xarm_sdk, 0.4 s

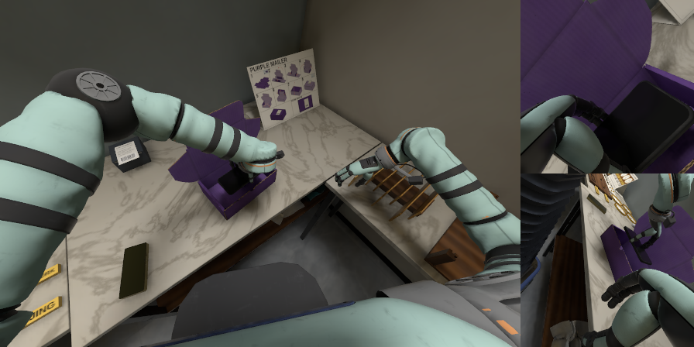R 364 -357 141, 0 1 -100, 25 97 1, 44, tips 13 11 105, 18 68 105, 4 68 105. L 473 -21 128, 1 1 -100, -83 -55 -1, 74, tips 12 4 105, 18 -82 105, 3 -83 105. Base. Head -9 49. Camera 107 -16 614, 58 -11 -81, -16 -99 1
right.set_servo_cartesian([364.3, -356.9, 141.5, 179.7, 0.0, 165.4])
right.set_gripper_position(459)
right.move_thumb(12.7, 11.4, 104.6)
right.move_index(17.5, 67.5, 105.2)
right.move_middle(3.6, 67.5, 105.4)
left.set_servo_cartesian([473.1, -21.0, 128.2, -179.3, -0.1, -56.4])
left.set_gripper_position(782)
left.move_thumb(12.1, 4.5, 104.6)
left.move_index(17.7, -81.9, 105.2)
left.move_middle(3.4, -82.7, 105.1)
base.move(0.0, 0.0, 0.0)
head.move(-9.5, 49.3)

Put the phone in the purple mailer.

right.set_servo_cartesian([364.5, -356.8, 141.3, 179.7, -0.1, 165.4])
right.set_gripper_position(464)
right.move_thumb(12.8, 11.3, 104.6)
right.move_index(17.5, 67.7, 105.2)
right.move_middle(3.6, 67.7, 105.4)
left.set_servo_cartesian([499.0, -4.8, 80.8, -179.3, -0.1, -56.4])
left.set_gripper_position(623)
left.move_thumb(13.3, -32.5, 103.7)
left.move_index(16.6, -56.0, 105.2)
left.move_middle(3.5, -70.3, 104.7)
